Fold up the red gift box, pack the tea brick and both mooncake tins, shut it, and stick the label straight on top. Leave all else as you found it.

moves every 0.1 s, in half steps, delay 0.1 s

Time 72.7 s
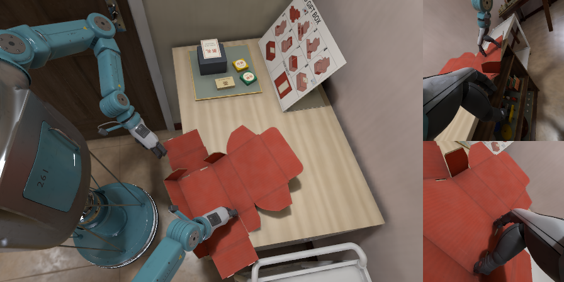C563 R508719283502600501589498545096t516492623i521604625m505608626e444649215 L450710344504600497416505554048t515484624i521422626m504422625e407649428

R494508498499520502500 L541500531
R494508498499524502500 L548500535
R492508498499528502500 L554502537
R492508498499530502500m499498501 L562502537
R492508500498532501500 L567500534e521478498
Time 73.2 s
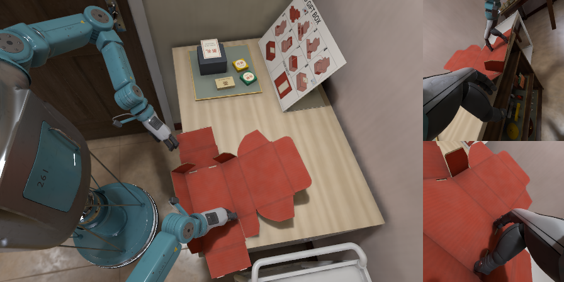C563 R506719283502600501596498527096t516494623i521604625m505605625e444651216 L461710352504600497416505554048t515484624i521422626m504422625e407645430

R491508502498532501500 L572500531m500499499
R490508499499534502500 L575500528
R490508499499534502500m499498500 L576502524
R492508500499534502500 L578500519m500499500
R493508502499534502500 L577500514
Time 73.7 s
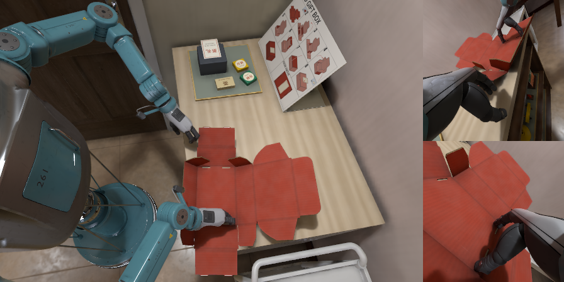C563 R505719283502600500600498499096t516494623i521604625m505606626e444655221 L480710360504600497416505554048t515484624i521422626m504422625e414640428

R493508502499534502500e504510528 L576500510m500499501
R493508502499532502500e506508529 L574502505
R493508502499530502500t501500500m499498501 L568502501m500500501
R493508502499526502500 L561500499
R493508502499524502500 L555500497e537494467
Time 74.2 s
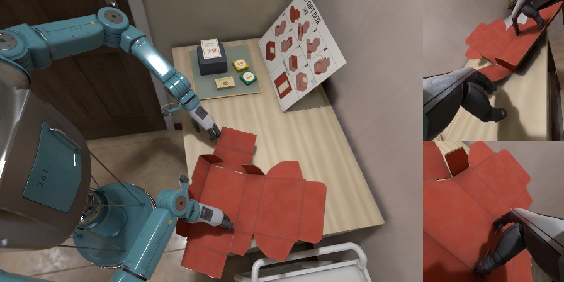C563 R504719284502600500596498471096t515493623i521604625m504606625e445658228 L499710362504600497416505554048t515484624i521422626m504421625e425640420

R494508500499520502500 L547500495
R496508501499518502500 L539500495
R496508501499512502500 L526502495
R496508501499508502500 L518500497
Lm500500499
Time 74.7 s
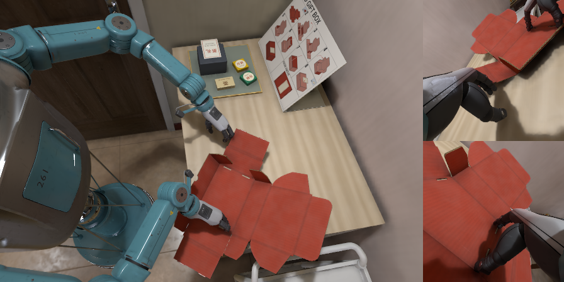C563 R503719285502600499590498456096t515493623i521604625m504607625e445659233 L510710361504600497416505554048t515484624i521422626m504422626e432639413

Rt502500500
hold
hold
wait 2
L498502501
R499508498501502502500
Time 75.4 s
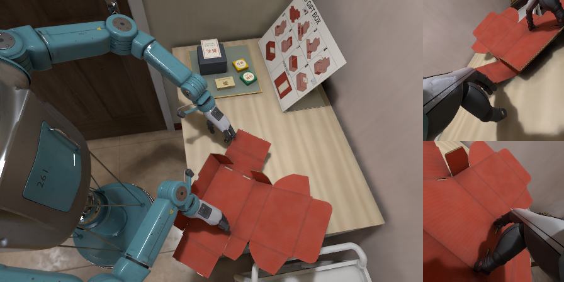C563 R503719285502600499589498455096t516493623i521604625m504606625e445659233 L511710360504600497416505554048t515484624i521422626m504422625e432639412

hold
L500500500
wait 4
Rt500501500m500497500
hold
L498500499
R501504496m500497501 L486496506
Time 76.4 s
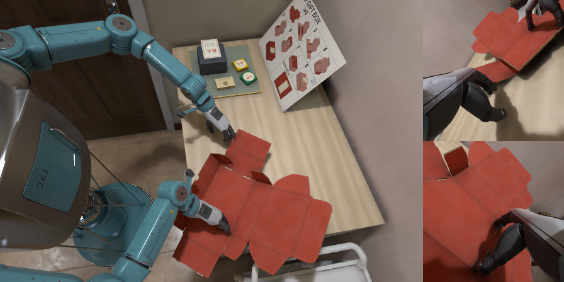C563 R503719285502600499589498455096t517493623i521604625m504606625e445659233 L511710360504600497416505554048t515484624i521422626m504422625e432639412

R506500495 L473488515
R508496494t500500501 L473466513
R510494495500498500500t499497501m500500501 L483444508
R510492495t499496500m500501500 L493430502500502500500
R509492496t499497500m500502500 L501428498499504502500
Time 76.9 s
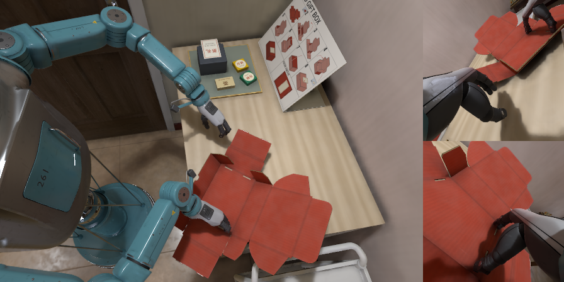C563 R504718284501600499589498455096t516492623i521604625m504604626e445659233 L506703363505600497416505554048t515484624i521422626m504422625e428636418

Rt499497499m500502499 L513438483501516502500
L524456467501526502500
Rt500499500 L531474457501534502500
L534484456501536502500
L534486454502536501500
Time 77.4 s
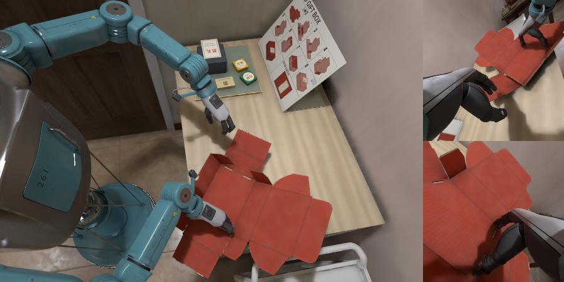C563 R505717284501600499589498455096t515488623i521604625m504606625e446658233 L510689357503600498426504567048t515484624i521422626m504422625e433631415

L534486454504536501500
L534486454504538501500
L532486455502536501500
L519492472500522500500
L507498490
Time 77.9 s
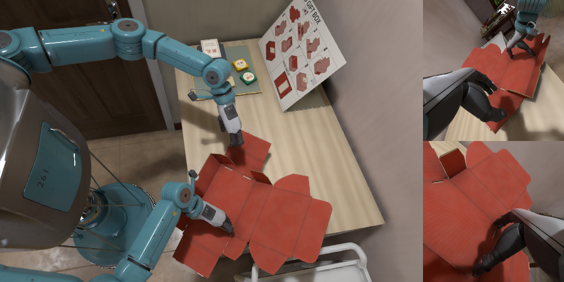C563 R505717284501600499589498455096t515488623i521604625m504606625e446658233 L518686345500600499452501588048t515484624i521422626m504422625e444632396

R500498500
hold
hold
L499500502
R499500502500498500500 B500501499
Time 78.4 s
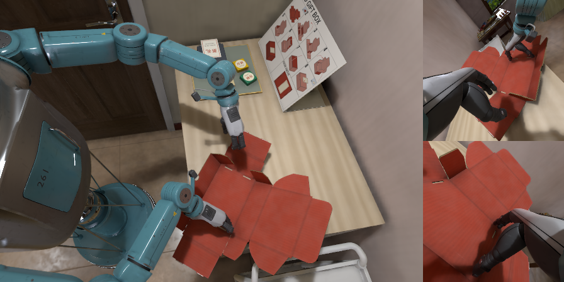C563 R506717284501600499589498455096t515488623i521604625m504606625e446658233 L519685344500600499455501589048t515484624i521422626m504422625e445632394

L497500503 B500502497
R501502502 L497500503500498500500 B501504495
R501500502500498500500 L494500505e497492512 B501505493
R501500504500496500500 L494500505500496500500 B502506492
R501500504500496500500 L492500506 B502506491
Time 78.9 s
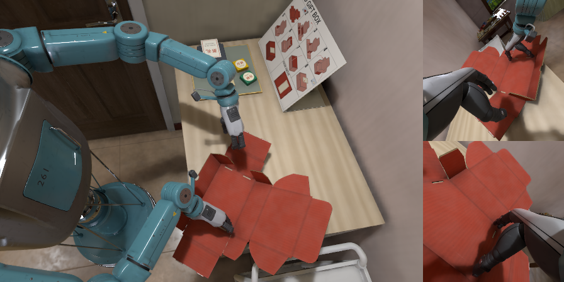C563 R506717284501600499589498455096t515488623i521604625m504606625e445658233 L519685344500600499455501589048t515484624i521422626m504422625e446631396

R501502504499496502500 L491502508500496500500 B502507489
R500500506499494502500 L491502510500494500500 B502509487
R500500506500494500500 L489500509500494500500 B502510486
R502500509500494500500 L486500511500494500500 B502511485
R502500507500494500500 L486500511500494500500 B502511484
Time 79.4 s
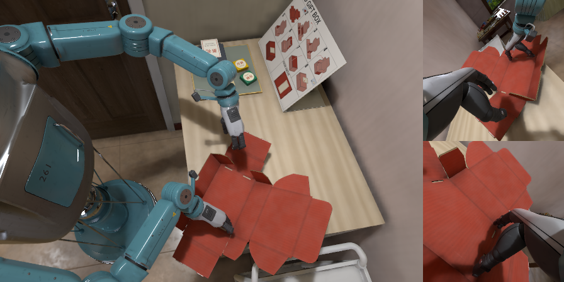C563 R505717284501600499590499455096t515488623i521604625m504606625e443658234 L519685344501600499455501589048t515484624i521422626m504422625e449631402

R502500509500492500500 L486500511500492500500 B503512483
R502500509500492500500 L486500513500492500500 B503513482
R502500509500492500500 L486500513500492500500 B504514481
R502500509500492500500 L483500514499492502500 B504515480
R502500509500490500500 L482500513499492502500 B504515479
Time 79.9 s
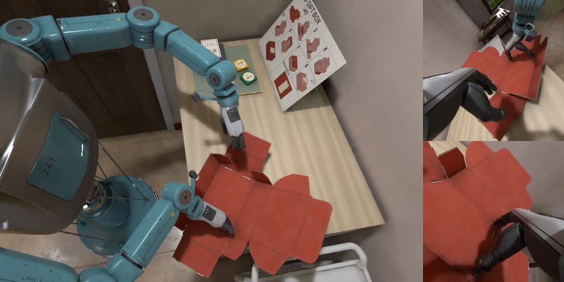C563 R506717283501600499590499455096t515488623i521604625m504606625e439658237 L519685344501600499455501589048t515484624i521422626m504422625e454630409

R501500511500490500500 L482500513500492500500 B503515478
R501500511500490500500 L482500513500490500500 B503515478
R501500511500492500500 L482500513500490500500 B504516477
R503500511500492500500 L483500516500490500500 B504517477
R503500511502490501500 L483500516500490500500 B504517477
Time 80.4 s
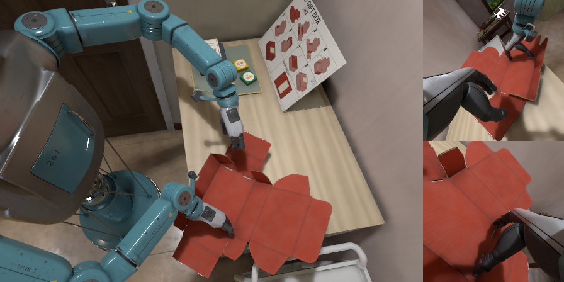C563 R505717283501600499590499456096t515488623i521604625m504606625e435657239 L519685343500600499455501589048t515484624i521422626m504422625e461629417

R503500511502490501500 L481500515500490500500 B504516477
R502500509500490500500e505494497 L482500513500490500500 B504516477
R503502511500490500500e504494499 L482500513500492500500e489490522 B504516477
R501500511500490500500e502496499 L481500515500492500500 B504516477
R501498511500490500500 L483500516500490500500 B504516477
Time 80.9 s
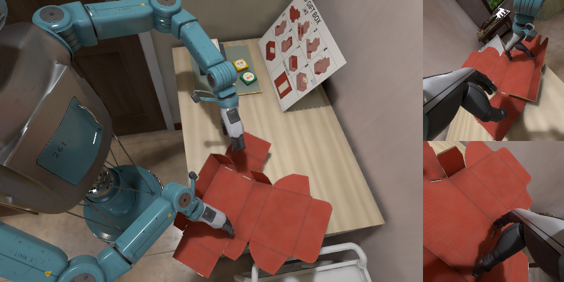C563 R505717283501600499590499456096t515488623i521604625m504606625e431657242 L519686343501600499455501589048t515484624i521422626m504422625e470628424

R502500509500492500500 L482502513499490502500 B504516478
R503500511500492500500 L483500514499492502500 B504516479
R503500511500492500500 L483500514500492500500 B503515479
R501500511500492500500 L483500514500492500500 B503514480
R500500508501492498500 L482500511500492500500 B503513481
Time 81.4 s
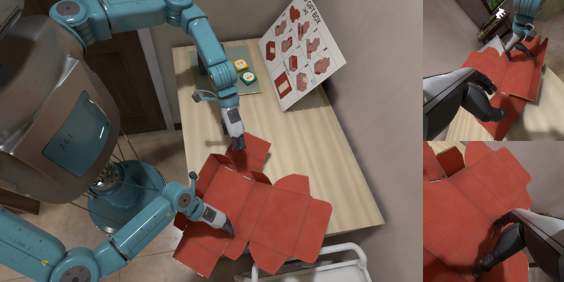C563 R506717283501600499589499455096t515488623i521604625m504606625e428656246 L519685343500600499455501589048t515484624i521422626m504422625e479626429

R502500509500492500500 L486500511500492500500 B503513482
R502502507500492500500 L486500511500492500500 B503512483
R502500507500492500500 L486500511500494500500 B503511484
R500500506500494500500 L487500509500494500500 B503511485
R500500506500496500500 L490500507500494500500 B502510486
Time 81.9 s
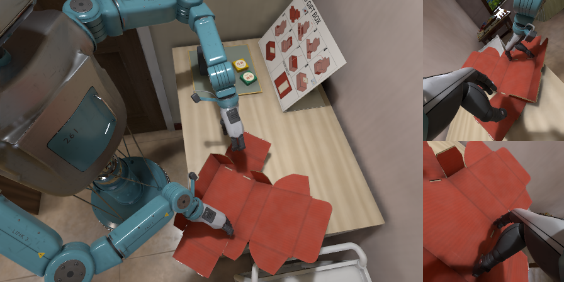C563 R505717282501600499590499456096t515488623i521604625m504606625e425656249 L519685343501600499455501589048t515484624i521422626m504422625e486626433

R502500507500496500500 L491500508 B502508488
R501500504500496500500 L491500508500496500500 B502507490
R501500502500496500500 L493500504502496501500 B501507491
R501500504500496500500 L494500505 B501506492
L496500505500498500500 B501504494
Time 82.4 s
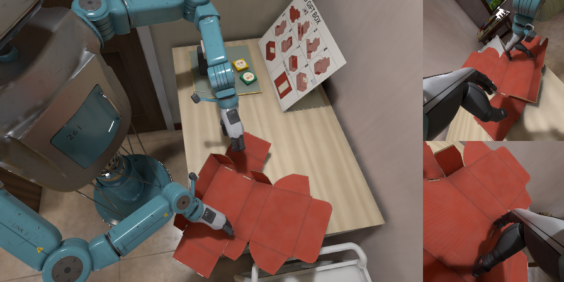C563 R505717282501600499589499455096t515488623i521604625m504606625e424656251 L519686342500600499455501589048t515484624i521422626m504422625e491626434

R499500502500498500500 L497500503 B501503496
B500502497
hold
hold
hold
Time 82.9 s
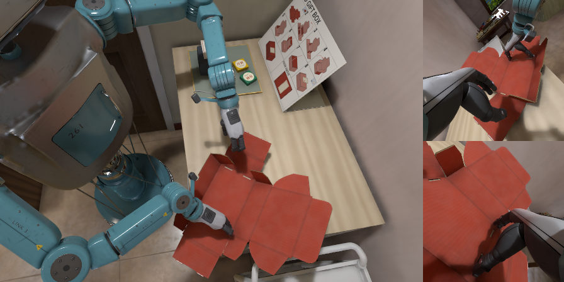C563 R505717282501600499589499455096t515488623i521604625m504606625e423656252 L519686342500600499456501590048t515484624i521422626m504422625e493627435

hold
Re494512505
Re483534514
R499500502e476550526
Re473556534
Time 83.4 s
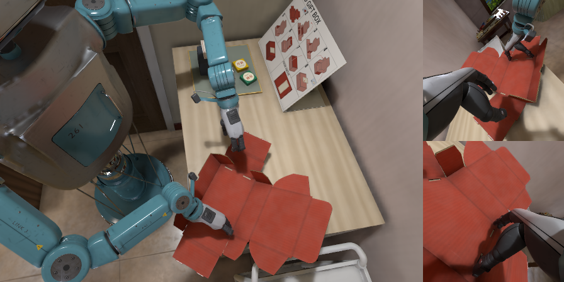C563 R505717282501600499589499455096t515488623i521604625m504606625e421659253 L519686342500600499456501590048t515484624i521422626m504422625e493627435

R500500500e474556540
Re474552547
Re477548552
R500500500e479544556
Re482542561
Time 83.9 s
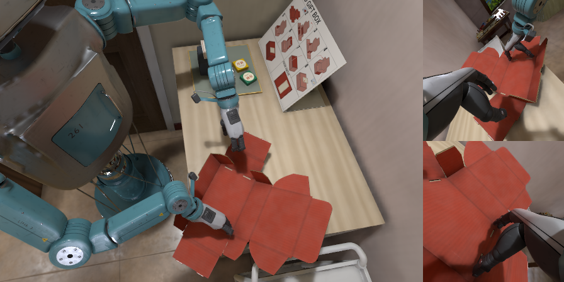C563 R505717282501600500589499455096t515488623i521604625m504606625e415672264 L519685342501600499456501590048t515484624i521422626m504422625e493626435

Re483536566
Re486530571
Re489522574
Re493516575
Re495510553
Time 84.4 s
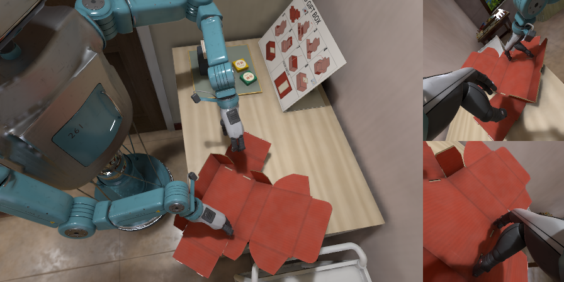C563 R505717282501600500589499455096t515488623i521604625m504606625e411681281 L519685342501600499456501590048t515484624i521422626m504422625e493626435

hold
hold
hold
hold
hold
Le496520501
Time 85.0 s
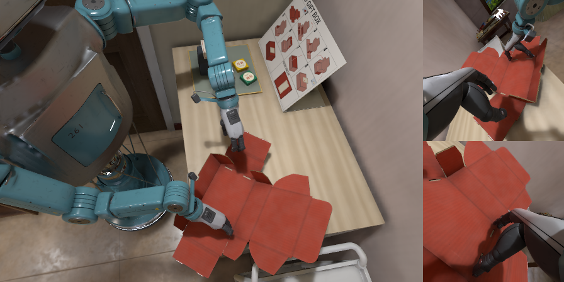C563 R505717282501600499589499455096t515488623i521604625m504606625e411682288 L519685342500600499456501590048t515484624i521422626m504422625e493626435

Le493536502
Le491542502
Le490542499
Le488542499
Le488544497
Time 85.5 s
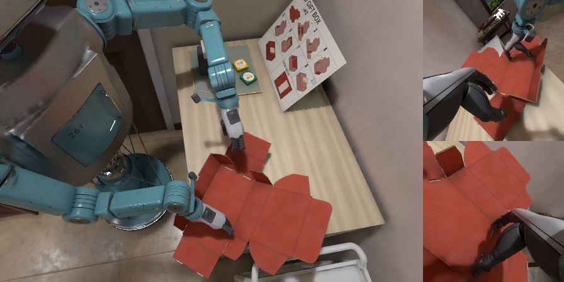C563 R505717282501600499589499455096t515488623i521604625m504606625e411682288 L519685342500600499456501590048t515484624i521422626m504422625e491634435

Le489542495
Le491532495
hold
hold
hold
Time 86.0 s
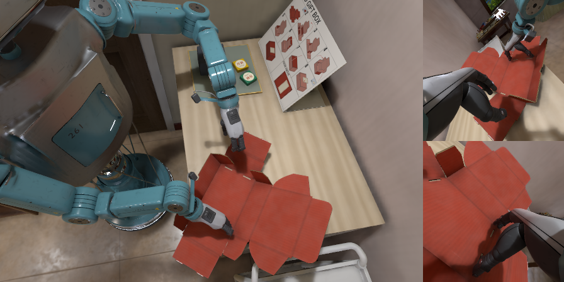C563 R505717282501600499589499455096t515488623i521604625m504606625e411682288 L519685342500600499456501590048t515484624i521422626m504422625e489643434

Rt500504501i500496501m500495500 L500506456t500505500i500496500m500495501
Rt500509501i500490500m500489500 L500512415t500510500i500490500m500489501
Rt500510501i500489500m500487500 L500516392t500515500i500485500m500485500
R501498498t500513500i500492499m500487500 L500518394t500513500i500488500m500488500
R500480500t499512500i500492499m500488500e503496488 L499530402500498500500
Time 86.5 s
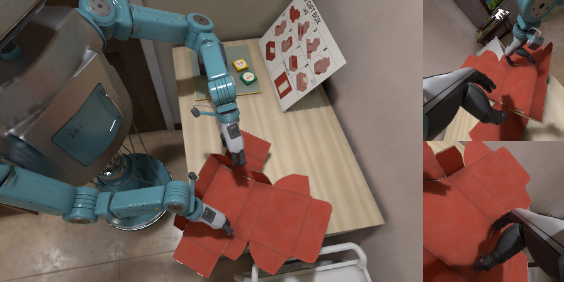C563 R505717282501600499589499455084t516496624i521594626m504596625e411682288 L519688328500600499456501590066t515493624i521412626m504412626e492647421

R500462500t499512500i500488500m500488500e508492473 L500548415m500497500
R501448498t500512500i500488500m500489500e514486460 L499574448
R498440499t501508500i500496500m500498500e517482451 L499594481500500500500i500499500
R496422499503494497500t501500500i500499500m500499500e517474436 L499596502502500501500
R495414496506488493500t500502500i500498500m500498500e512470422 L499584504
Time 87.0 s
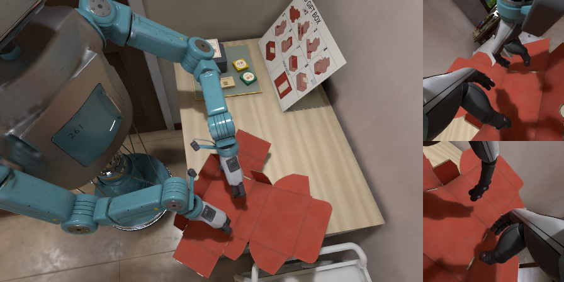C563 R505707282501600499589498455052t515513624i521580625m504580625e414680281 L518703311499600500455500589081t515501624i521406626m504405625e491654403

R488436490510480488500t500507500i500494500m500496500e492474414 L498566501
R482468489513472485500t499501500i500498500m500498500e467490426 L499550504
R482486489516468482500t500504500i500497500m500498500e452504444 L499534502
R482492489516468482500t500498500i500501500m500500501 L499528502
R483494487516468482500t500499500m500500501 L499528502502500501500
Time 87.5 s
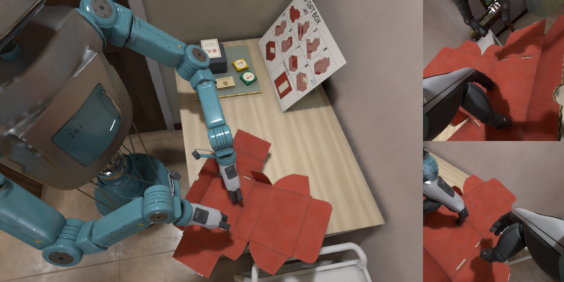C563 R502694280512599509596491473047t515516625i521577625m504578625e409676262 L518719312499600501455499589081t515502624i521405626m504405625e487660402

R483496487516466482500m500501500 L499534504
R486496485516466482500m500500499 L496536505
R488498484516468482500 Lm500496501
R487498486516468482500 Lt500497500
R486498485518468482500 Lt501496501m500494502
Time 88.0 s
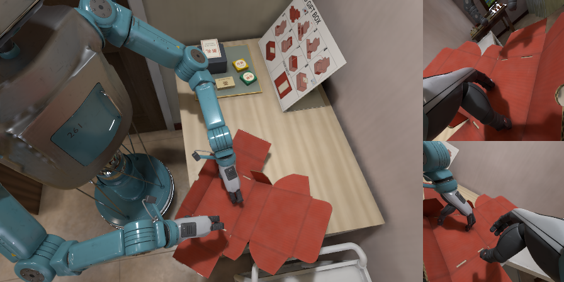C563 R498692278523594527597476500048t515515625i521578625m504578625e396676252 L518719311501600499455501589081t515504624i521406626m504408624e487660401

R482502482522474483500
R477508479527486487500 Li501498499m500493502
R471516479528504496500 Lt501495501m500492502
R468522480528518504500
R469526485527526508500 Lt501494501i500500501m500491502
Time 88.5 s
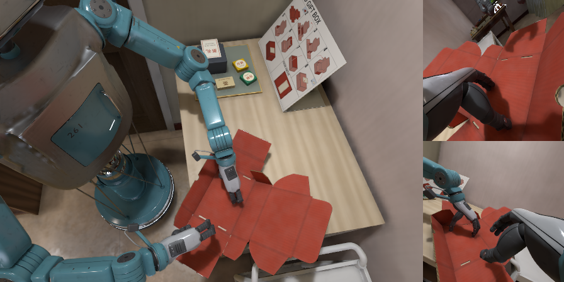C563 R492692274530583548592462508048t515515625i521578625m504578625e386675248 L518719311501600499455501589082t515504624i521405625m504409625e487660401

R469526485528528510500 Li500501501m500490502
R470528483528530512500 Lt501493501m500489502
R470528483526530510500
R470528483526528510500 Lt501493501m500488502
R470528483526528510500 Lt501493501
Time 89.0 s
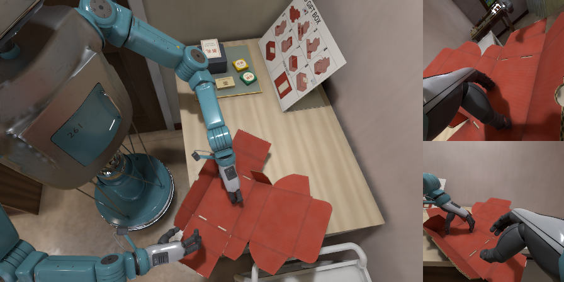C563 R483698271537572558593471476048t515515625i521578625m504578625e372680252 L518719311501600499455501589081t515503624i521405626m504408625e487660401

R472526483528528510500 L498536508t501493501m500487501
R470528483528528512500 Lt502492501
R470528483526530512500 Lm500486501
R473526486524528509500
R484518491515518506500 Lm500486501
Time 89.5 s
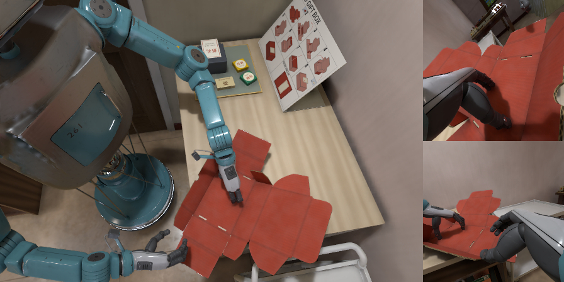C563 R474704267547561564585488448048t515515625i521578625m504578625e360683260 L518719311501600499455501589081t515502624i521405626m504407625e487660401

hold
R503504497 Lm500486501
Lm499485501
Lt501492501
hold
Lm499484501
R507504496502500501500 Lm499484500
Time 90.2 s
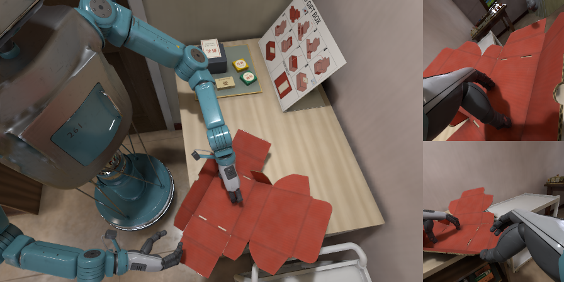C563 R472706266551558564581494441048t515515625i521578625m504578625e357684264 L518719311501600499455501590081t515501624i521405626m504406625e487660401

R509506496
Lm499484500
hold
hold
Lt501493501i500499500
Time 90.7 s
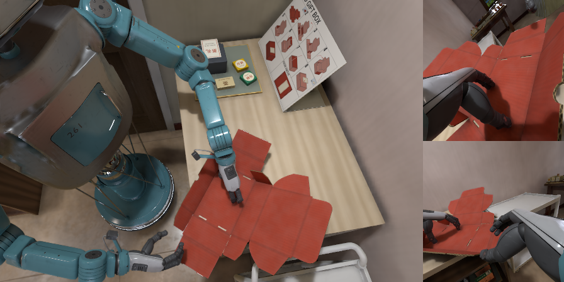C563 R473706266551557564581494441048t515515625i521578625m504578625e358684264 L518719311501600499455501590083t515501624i521405626m504402625e487660401

R504508501 Lt500494501i500501500m500499500
R500530515 Lt500491501i499504500m500505500
R498548527 Lt500486501i499507501m500508500
R502548528 Lt501483501i499507501
R508538523 Lt501485501i500506501
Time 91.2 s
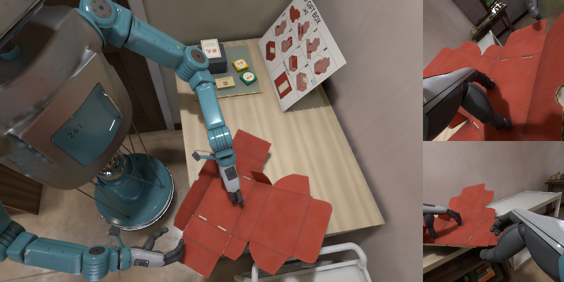C563 R472712270551557564580494441048t515515625i521578625m504578625e357685266 L518719310500600499455501590084t515503624i521406626m503401625e487660401

R517522520 Lt501487501i500505501
R523508521 Lt501490501i500504500
R527500522 Lt501494501i500502500m501503501
R527502522 Lt501496501i500501500
R527502522 Lt500497501
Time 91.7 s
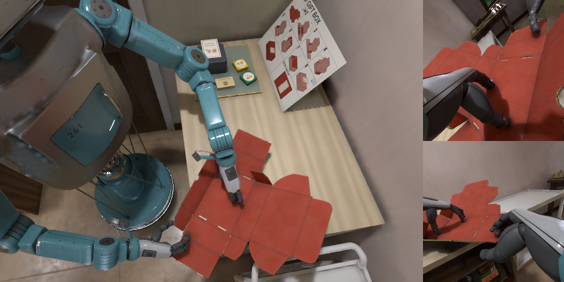C563 R477716276551557564581494441048t515515625i521578625m504578625e361688271 L519719310500600500455500590080t515500625i521407626m504403625e487660400

R528498517501500498500 Lt500498500i500499500m500502501
R535486502506500495500
R542478485510500493500 Lt500497500i500501500
R547474482510500493500 Li501500500
R549476489510500493500 Lt500498501i500499500
